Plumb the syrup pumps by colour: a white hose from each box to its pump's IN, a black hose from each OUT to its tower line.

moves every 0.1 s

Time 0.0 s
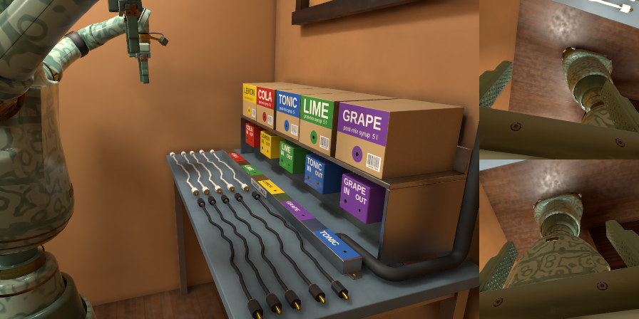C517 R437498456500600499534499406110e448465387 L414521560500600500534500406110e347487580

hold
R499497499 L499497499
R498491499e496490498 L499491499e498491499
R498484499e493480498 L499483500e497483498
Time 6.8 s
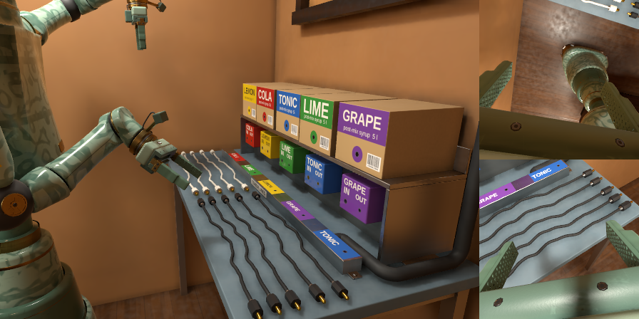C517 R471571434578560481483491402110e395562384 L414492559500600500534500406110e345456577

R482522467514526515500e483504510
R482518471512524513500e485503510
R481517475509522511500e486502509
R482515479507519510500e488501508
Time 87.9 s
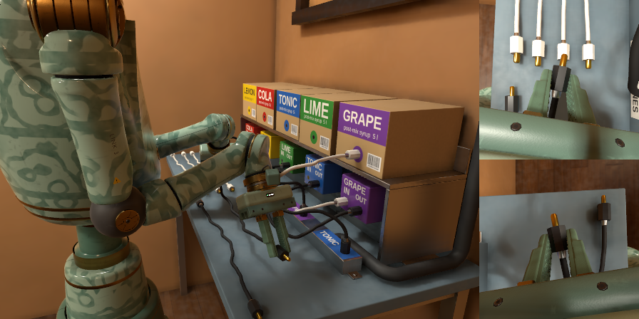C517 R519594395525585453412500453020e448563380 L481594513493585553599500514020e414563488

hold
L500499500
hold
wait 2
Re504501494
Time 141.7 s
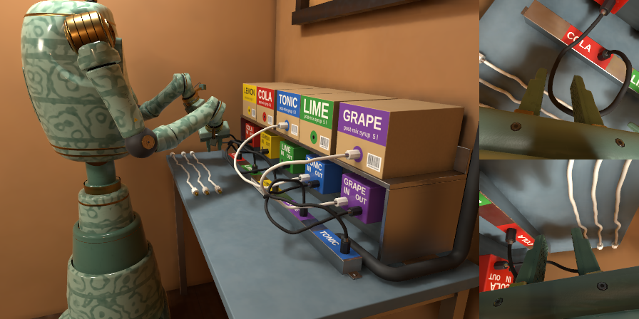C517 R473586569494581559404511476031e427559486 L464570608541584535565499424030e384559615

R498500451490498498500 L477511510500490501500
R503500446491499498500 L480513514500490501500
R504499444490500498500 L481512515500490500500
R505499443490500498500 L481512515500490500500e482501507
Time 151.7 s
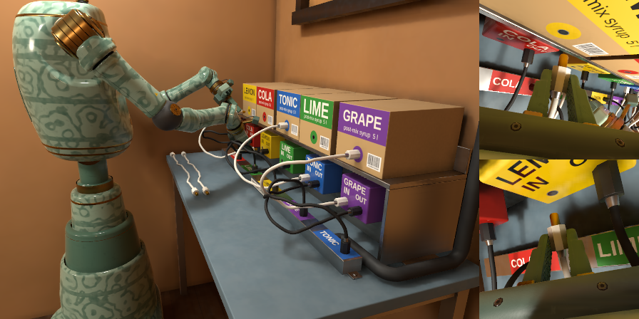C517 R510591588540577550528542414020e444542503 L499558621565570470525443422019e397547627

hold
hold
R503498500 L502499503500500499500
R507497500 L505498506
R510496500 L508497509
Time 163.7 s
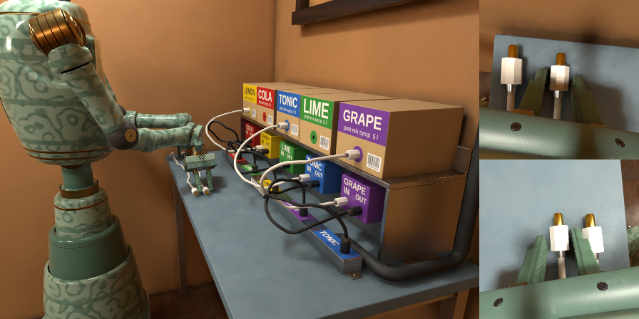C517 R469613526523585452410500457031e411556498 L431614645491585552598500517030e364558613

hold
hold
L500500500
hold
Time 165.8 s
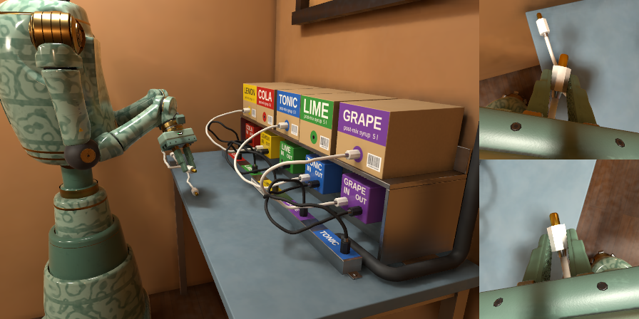C517 R460584500538585463430500429020e390563473 L423584613509585552599500483020e351564594

L499499497
R500500500
hold
hold
B500499500
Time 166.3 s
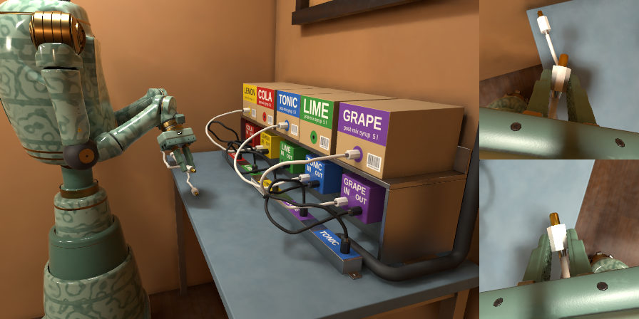C517 R459584499538585463430500428020e389564473 L423584612509585552598500483020e351564593

B504492500
B510478500
B516464500
B520456500
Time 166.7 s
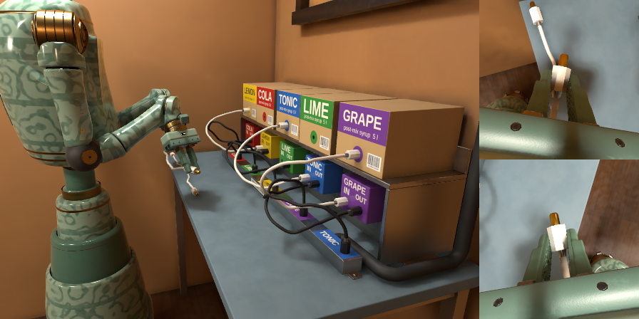C517 R463584495538584462430500428020e396564466 L427584608509585552598500483020e357564586

B521454500
B519458500
B515468500
B508483500
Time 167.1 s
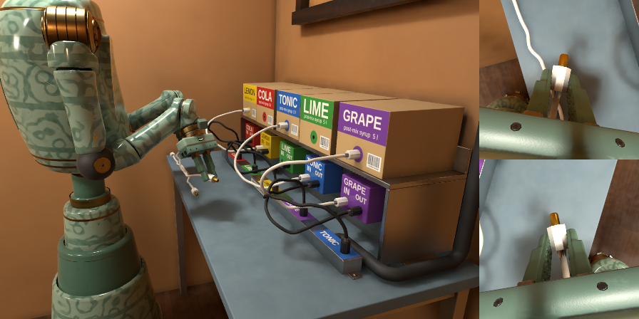C517 R479585477537585463430500428020e409564452 L443584591509585552598501483020e370564572

hold
hold
hold
hold
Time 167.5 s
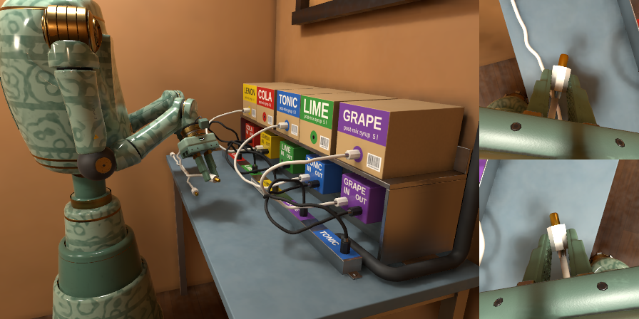C517 R479584477538585463430500428020e410564451 L443584591509585552598500483020e371564571

hold
hold
hold
hold
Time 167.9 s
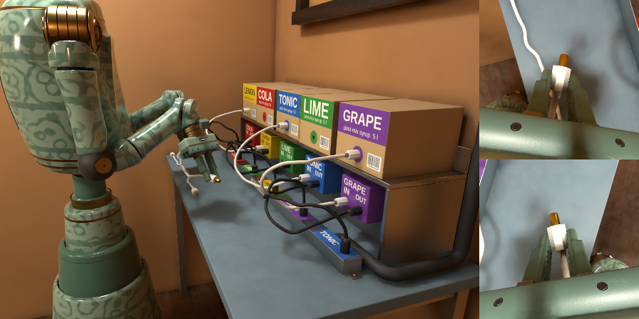C517 R480584477538585463430500429020e410564451 L443584590509585552598500483020e371564571

hold
R500497508502498500500 L501498503499502499500
R500493519503496499500 L503496508499505499500
R500487533505493498500 L506494514498508498500
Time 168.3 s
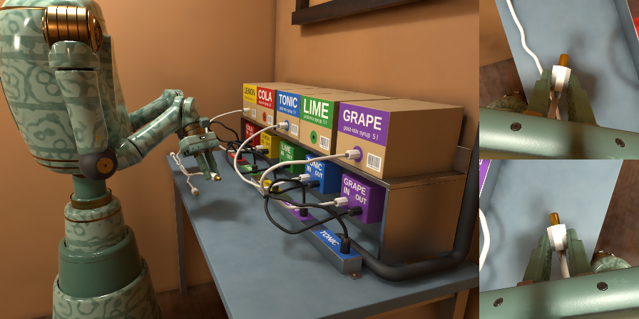C517 R480583479538585465431501427020e410564453 L444584591511585551598499481020e371563573

R500483544508490498500e507499518 L508493519497510497500
R500481550510488498500e510498519 L509491521496511496500
R500480553510488498500e511497521 L509490522496512495500
R500480554510488498500e512496522 L509490521496513496500
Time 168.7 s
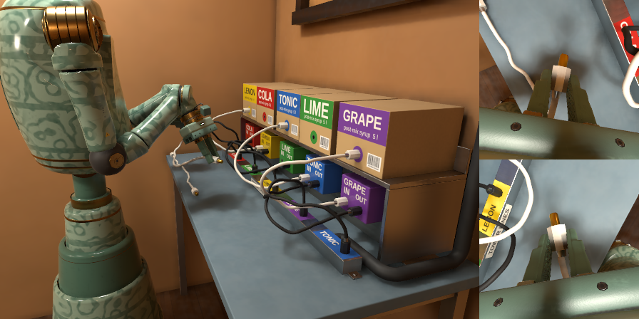C517 R480575501546587484445514418020e414563462 L448580600524587544593492464019e369561587

R499480554510487498500e514495521 L509490522496513496500
R499480554510487498500e515494520 L509490522496513496500
R500479552510488498500e518493518 L509490521497513496500
R500479552510488497500e522491515 L509490521497513495500
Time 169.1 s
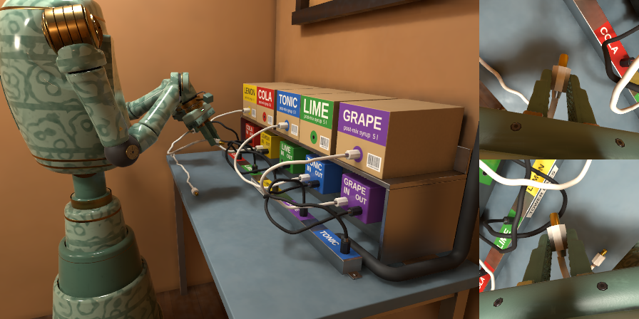C517 R479566524550587505462527412020e420560471 L452576610537587533583485447019e365555603

R499479553510488498500e523490515 L509490521496512495500
R499479553510487498500 L508490521496512496500
R499479553511487498500 L509490520496513496500
R502480551511488498500e525486512 L511490519496513496500
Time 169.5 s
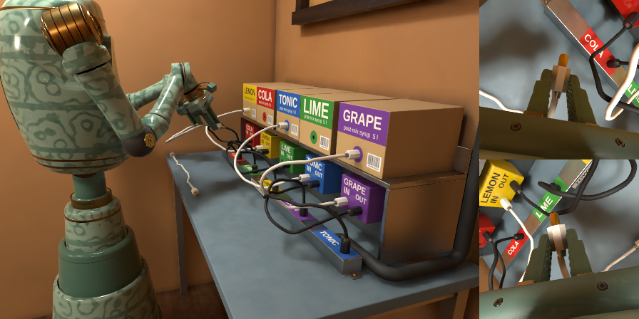C517 R479557547550583527479541411020e429555479 L456572619548586520571476433019e361547615

R508482546510488498500 L516491519496512496500
R521487538510488498500 L526493518497512496500
R534492530511488498500 L536496516497512496500
R544496523511488498500 L544498514496512496500
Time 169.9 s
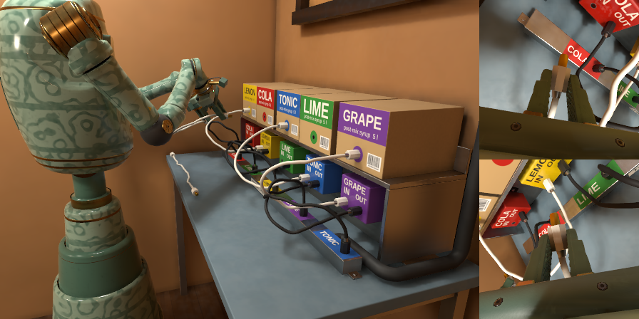C517 R484552564546577544494552415020e443548480 L464569626554584508558470424019e367543621

R548497519510488498500 L548500512496512495500
R546498517510488498500 L546505510497512495500
R539500515510489498500e523483491 L540513506498511496500
R527503513509491497500e516488494 L532525500498510497500
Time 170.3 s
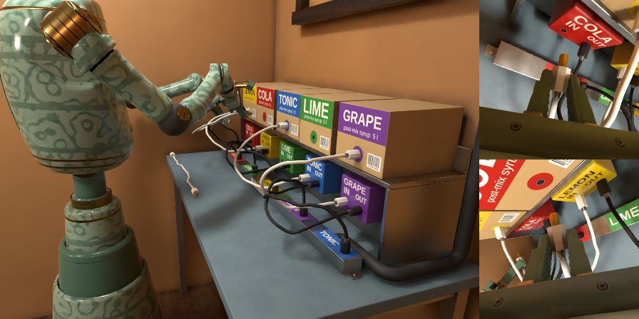C517 R505551574538567563512564424020e455540477 L486571632560579492539461417019e384541620

R516506512507492498500 L525537494498509497500
R510509513506494498500 L519541492498507498500
R508510514505496499500 L514538492499505499500
R505509512503497499500 L509529493500503499500
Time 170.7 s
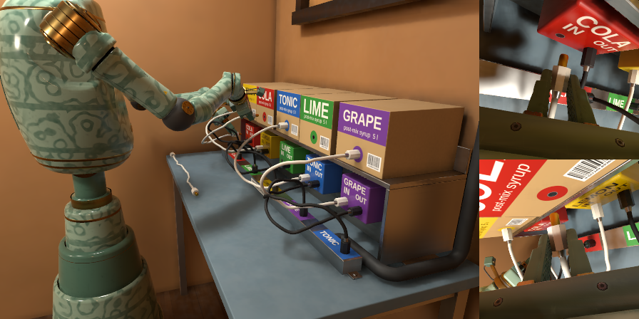C517 R510555580533560573521570432020e457537478 L495587630561577483529458414019e394542614

R503507508 L506518494
R502504503500500500500 L502509496
hold
L499500499
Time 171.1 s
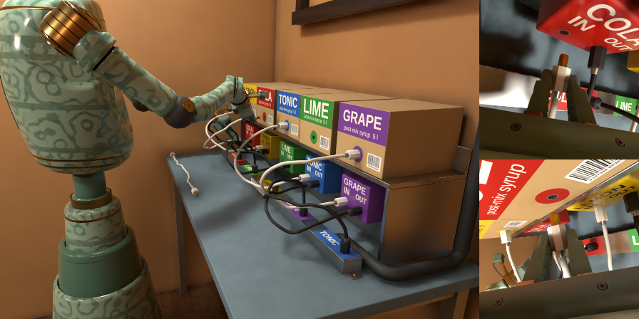C517 R511557582532560573522571433020e457536480 L497592628562577482528458414019e396543612

hold
hold
R502499499 L502498503
R505498499 L505497506
R508497499 L508496508
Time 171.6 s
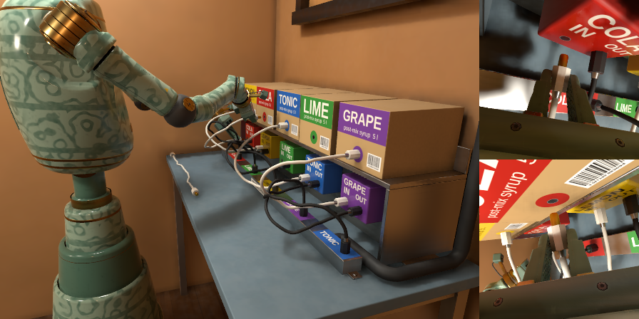C517 R513557582532560573522571433020e458535480 L499591630562577482528458414019e397542612

R509497499500501500500 L510496509
R510498501 L511497507
R510499502 L510498505
R510499503 L510499504
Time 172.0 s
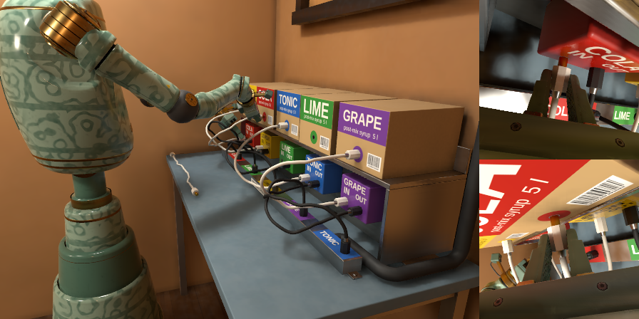C517 R517556582533560573521571432020e459532482 L503591633561577482527458414019e404538612

R511499504 L510499504500499499500
R514499505501501499500 L513499505
R516499506501501498500 L515499506
R518499506 L515499506501498498500
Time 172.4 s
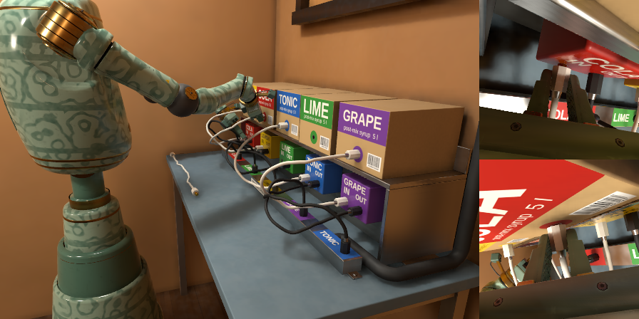C517 R520556583532560573521570432020e461529485 L505591633561577481527458414019e409534611

R518499507 L516500506
R516499506 L515499506
R514499505 L512499505
R506499502 L506499503501499498500
